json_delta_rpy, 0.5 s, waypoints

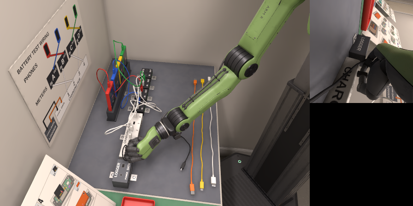R 628 -205 44, 70 -58 -41, 65 76 5, 0, tips 15 36 106, 18 57 109, 7 45 62, -10 43 56. Base. Camera 775 288 824, -33 -60 -73, -88 48 0

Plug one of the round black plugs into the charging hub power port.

{"arm": {"position": {"x": -2.8, "y": -2.0, "z": -7.4}, "rotation": {"roll": -0.3, "pitch": 0.6, "yaw": 0.0}, "thumb": {"thumb_x": 5.6, "thumb_y": 20.2, "thumb_z": -12.8}, "index": {"index_x": 4.7, "index_y": -20.6, "index_z": -15.4}, "middle": {"middle_x": 0.0, "middle_y": 0.0, "middle_z": -0.1}, "ring": {"ring_x": 0.0, "ring_y": 0.0, "ring_z": 0.1}}}
